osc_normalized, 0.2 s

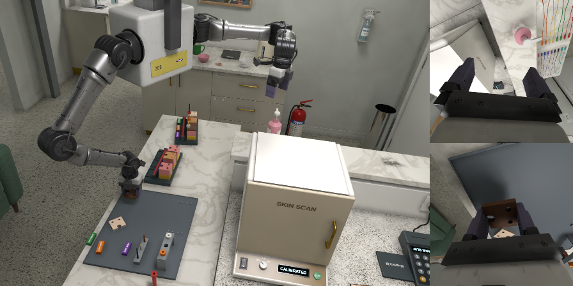R 91 -247 71, 0 0 -100, 87 49 0, 54. L 485 209 560, 0 0 -100, 0 100 0, 94. Base. Camera 1034 -961 1134, -48 68 -56, 78 62 7

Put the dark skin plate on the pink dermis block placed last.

[-0.015, 0.256, 0.104, 0.000, 0.012, 0.001, 0.03, 0.000, 0.000, 0.000, 0.000, 0.000, 0.000, -1.00, 0.000, 0.000, 0.000]
